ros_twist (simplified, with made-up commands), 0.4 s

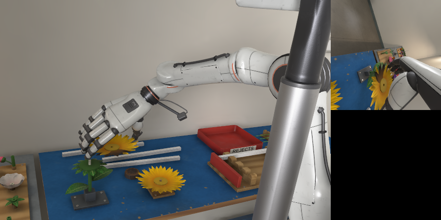R 448 478 179, 36 34 -87, -70 71 -1, 136, tips 21 -27 169, 31 163 168, 6 160 172, -18 156 169, -40 153 142. Base. Camera -491 361 659, 94 -4 -35, -2 -100 8

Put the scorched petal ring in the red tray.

twist: {linear: {x: 0.158, y: -0.175, z: -0.010}, angular: {x: 0.01, y: -0.01, z: -0.31}}
gripper: {position: 0.136}
thumb: {thumb_x: 0.000, thumb_y: 0.000, thumb_z: 0.000}
index: {index_x: 0.000, index_y: 0.000, index_z: 0.000}
middle: {middle_x: 0.000, middle_y: 0.000, middle_z: 0.000}
ring: {ring_x: 0.000, ring_y: 0.000, ring_z: 0.000}
little: {little_x: 0.000, little_y: 0.000, little_z: 0.000}
cmd_vel: {linear: {x: 0.000, y: 0.000}, angular: {z: 0.000}}
